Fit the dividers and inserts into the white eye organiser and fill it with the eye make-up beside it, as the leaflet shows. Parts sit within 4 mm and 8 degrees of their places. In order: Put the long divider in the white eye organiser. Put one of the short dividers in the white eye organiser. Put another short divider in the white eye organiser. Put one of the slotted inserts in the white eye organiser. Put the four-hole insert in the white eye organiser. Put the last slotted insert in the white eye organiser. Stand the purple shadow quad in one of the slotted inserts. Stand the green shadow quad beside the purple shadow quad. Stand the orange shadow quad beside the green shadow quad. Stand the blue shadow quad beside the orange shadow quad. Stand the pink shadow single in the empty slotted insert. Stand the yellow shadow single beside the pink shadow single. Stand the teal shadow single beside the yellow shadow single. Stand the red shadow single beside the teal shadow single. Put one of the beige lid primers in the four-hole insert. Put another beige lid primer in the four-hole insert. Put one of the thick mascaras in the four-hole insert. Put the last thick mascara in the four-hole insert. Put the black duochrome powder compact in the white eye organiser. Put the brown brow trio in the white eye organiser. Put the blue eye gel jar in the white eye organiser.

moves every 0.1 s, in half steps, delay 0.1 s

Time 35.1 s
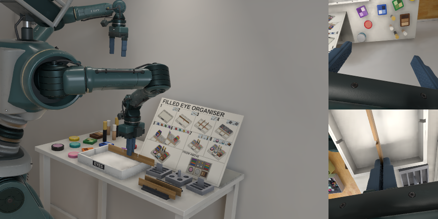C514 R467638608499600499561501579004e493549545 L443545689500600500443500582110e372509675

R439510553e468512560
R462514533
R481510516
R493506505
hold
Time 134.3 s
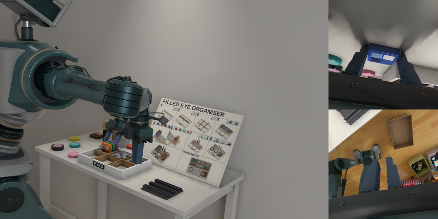C514 R481618537499600500552501415013e476550463 L438654671465582455579501439053e396571675

hold
L500498500
L500490500
L500478500
L499460498504500498500
L501444491507500495500
L500430483516500487500
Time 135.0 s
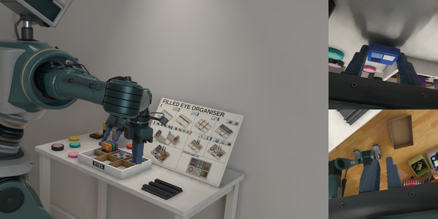C514 R481619538499600500552501415013e476550463 L438648670465583457579501439053e394568678

L498424475526500479500e440420539
L498428464536500472500e440416533
L498434453543500467500e448422521
L497444450546500464500e459428510
L496452448549500461500e476442503
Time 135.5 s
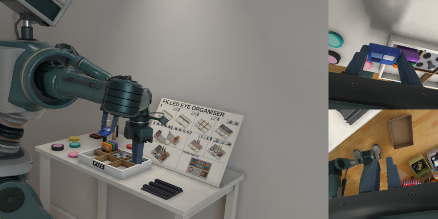C514 R481619538499600500552501415013e476549463 L438628661491599491580502439053e378544686

L495464446549500461500e500456494
L499472444549502461500
L496488448550502463500
L499496451550500463500
L499508451549500461500
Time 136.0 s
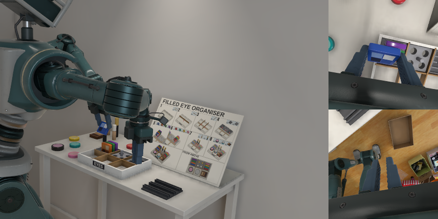C514 R481618537499600500552501415013e476550463 L438622648522592533579503439053e383537684

L499518451549500461500
L500530457543500463500
L500544463535500470500e595582416
L501552476524500479500
L500554485514502488500
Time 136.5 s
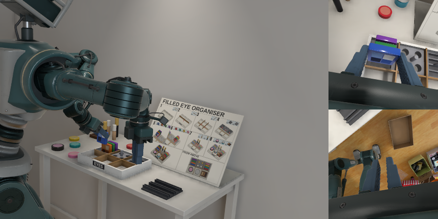C514 R481619538499600500552501415013e476550463 L438630636546562563580502440053e412552666

L498546494
L497532499502500499500
L500516500
hold
hold
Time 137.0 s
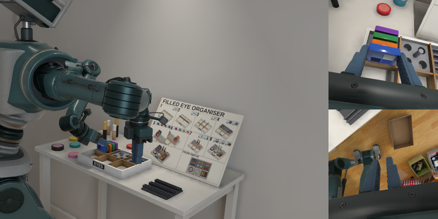C514 R481618537499600500552501415013e476550463 L438637635550556567580501440053e416563659

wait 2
L501514502
L504516505
L507516506495500504500
L509518507
L509520505
L503522503
